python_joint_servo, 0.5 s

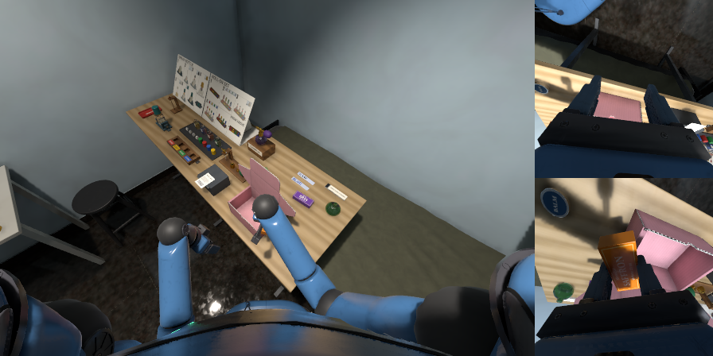R joints -35 5 112 -12 -107 46, 439 -20 137, 25 -7 -97, 27 96 0, 41. L joints 7 -15 132 11 -106 -43, 363 208 133, 20 -16 -97, 64 77 0, 70. Torso joints 735. Base. Head -2 52. Camera 105 -2 854, 61 -2 -79, -3 -100 0
right.servo_j([-0.606, 0.095, 1.949, -0.207, -1.871, 0.802])
right.gripper.move(0.041)
left.servo_j([0.120, -0.265, 2.301, 0.196, -1.851, -0.745])
left.gripper.move(0.070)
torso.move(0.735)
base.move(0.000, 0.000, 0.000)
head.move(-0.029, 0.914)

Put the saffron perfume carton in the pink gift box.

right.servo_j([-0.629, 0.285, 1.700, -0.278, -1.890, 1.167])
right.gripper.move(0.030)
